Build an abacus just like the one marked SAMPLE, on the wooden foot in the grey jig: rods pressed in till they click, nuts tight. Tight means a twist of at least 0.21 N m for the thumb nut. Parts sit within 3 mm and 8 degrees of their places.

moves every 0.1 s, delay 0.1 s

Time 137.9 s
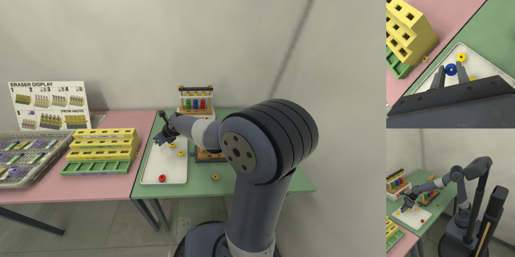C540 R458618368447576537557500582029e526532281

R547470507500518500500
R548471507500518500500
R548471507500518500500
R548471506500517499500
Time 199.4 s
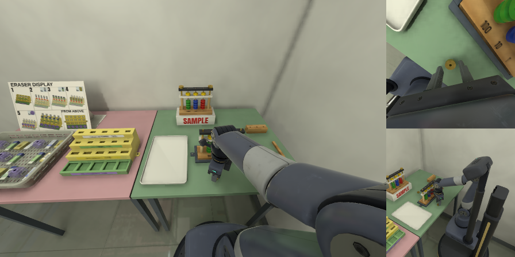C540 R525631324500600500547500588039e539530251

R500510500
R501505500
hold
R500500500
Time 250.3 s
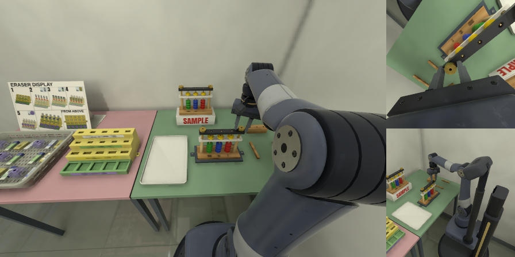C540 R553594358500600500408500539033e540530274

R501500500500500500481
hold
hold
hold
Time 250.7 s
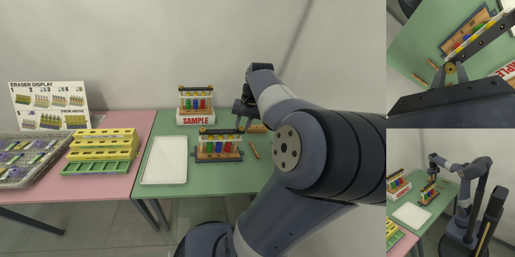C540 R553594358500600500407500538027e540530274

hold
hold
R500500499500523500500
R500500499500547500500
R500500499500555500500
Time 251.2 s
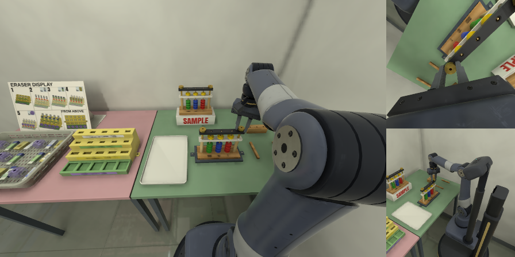C540 R553594358500600500419500559027e540530274

R500500500500555500500
R500500500500555500500
R500500500500555500500
R500500500500556500500
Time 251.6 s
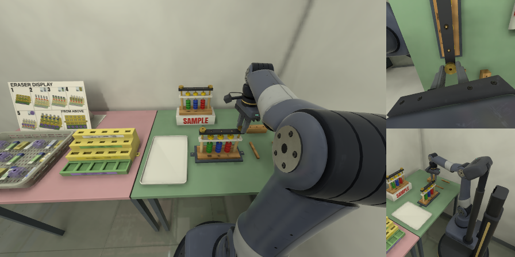C540 R554594358500600501488499599027e540530274

R499500500500556500500
R499500500500555501500
R500500499499555501500
R500500499499556501500
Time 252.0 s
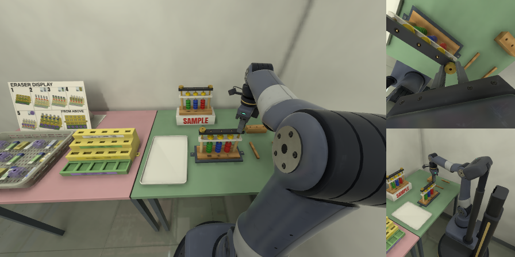C540 R553594358500600501566499575027e540530274

R500500500499555500500
R500500500500555500500
R500500500500556501500
R500500500500557501500
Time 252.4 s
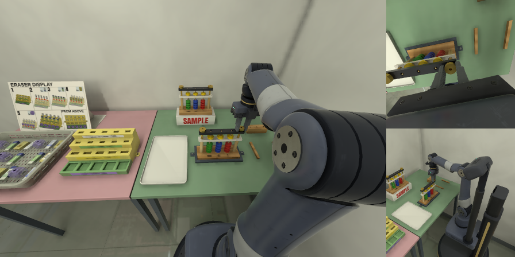C540 R553594358500600500600500502027e540530274

R501500500500555501500
R501500500500555500500
R501500500500555500500
R500500500500556500500
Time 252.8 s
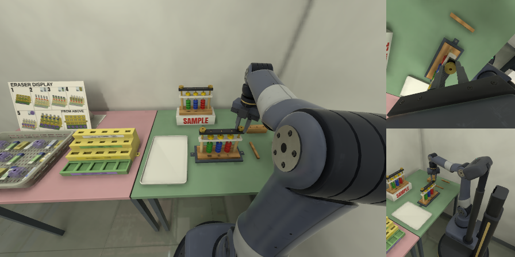C540 R553594358500600500569500427027e540530274

R501500499500556500500
R501500499500556500500
R501500499500556500500
R500500500500556500500
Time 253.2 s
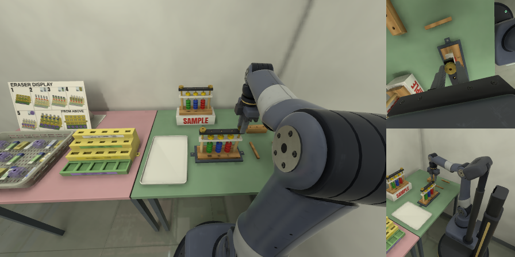C540 R553594358500600500492500400027e540530274

R500500500500555500500
R500500500500555501500
R500500499500556501500
R500500499500556500500
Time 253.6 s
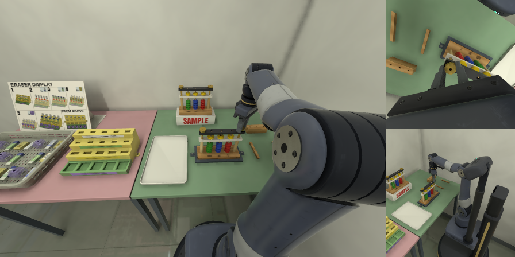C540 R553594358500600501421500439027e540530274

R500500499499551500510
R500500500499532501507
hold
R501500499500502500500
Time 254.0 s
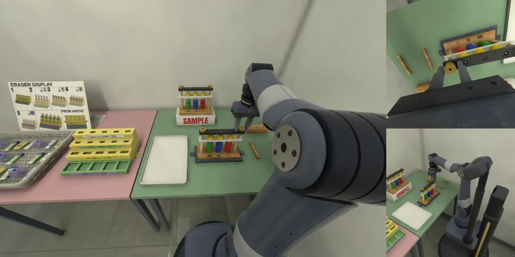C540 R553594358499600500400499494034e540530274

hold
hold
R500499500
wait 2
R500500500501477500500
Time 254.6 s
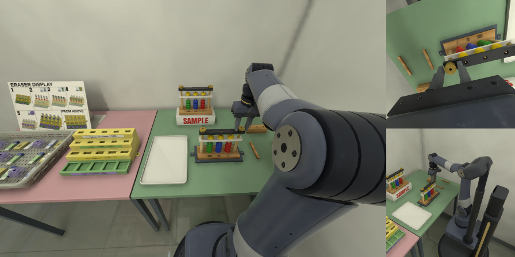C540 R553594358500600500400500495034e540530274

R500500500501453500500
R501500499500445500500
R501499499500445500500
R500499500500444500500
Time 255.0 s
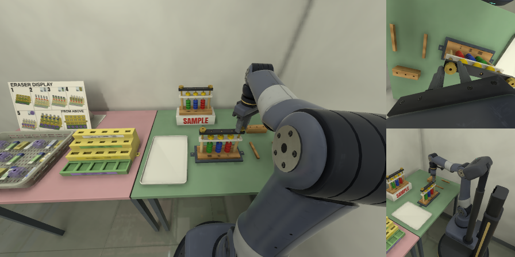C540 R553594358500600500424500435034e540530274

R500499500500444500500
R500500500500445500500
R501500499501445500500
R500500499501444500500
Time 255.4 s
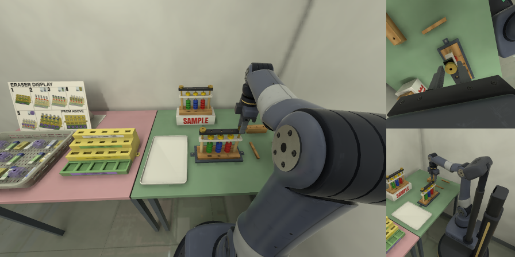C540 R553594358500600500496500400034e540530274

R500499500500444500500
R500500500500445500500
R501500500500444500500
R501499499500445500500
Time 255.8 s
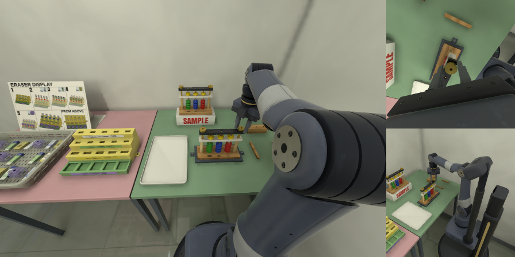C540 R553594358500600500572500430034e540530274

R500499500500445500500
R500500500500445500500
R500500499500445500500
R500500499500445500500
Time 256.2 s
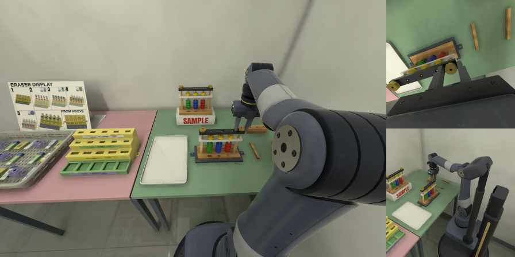C540 R553594358500600500600500507034e540530274

R500499500501445500500
R501499500501444500500
R501500499500445500500
R500500499500445500500
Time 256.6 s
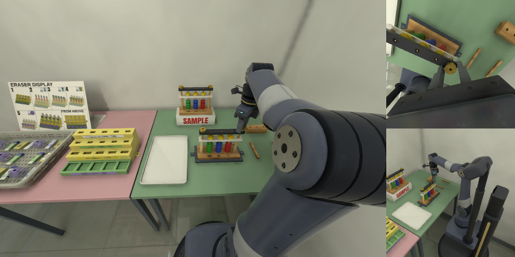C540 R553594358500600500562500579034e540530274

R500500500500445500500
R500499500501444500500
R501499500501444500500
R501499499500444500500
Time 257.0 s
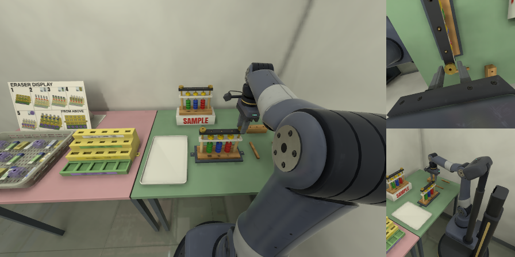C540 R553594358499600500484500599034e540530274

R500500499500444499500
R500500500501445500500
R500500500501449500500
R501500500500467500500
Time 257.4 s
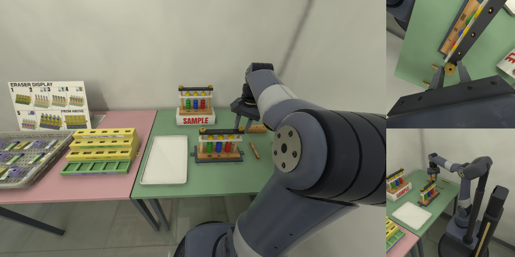C540 R553594358500600500416499555034e540530274

hold
hold
R500499499500500500480
hold
